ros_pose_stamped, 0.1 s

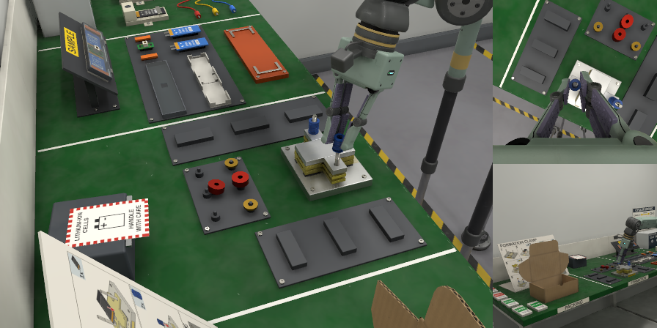R 555 333 105, 29 22 -93, 61 -79 0, 17. Base. Camera 758 946 589, -6 -76 -65, -99 11 -3
pose: {position: {x: 0.5546, y: 0.3331, z: 0.1049}, orientation: {x: -0.931, y: -0.316, z: -0.173, w: 0.058}}
gripper: {position: 0.0170}
base: {forward: 0.0000, left: 0.0000, turn_left: 0.000}

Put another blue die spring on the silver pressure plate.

pose: {position: {x: 0.5546, y: 0.3331, z: 0.0989}, orientation: {x: -0.931, y: -0.316, z: -0.173, w: 0.059}}
gripper: {position: 0.0096}
base: {forward: -0.0002, left: -0.0001, turn_left: 0.000}
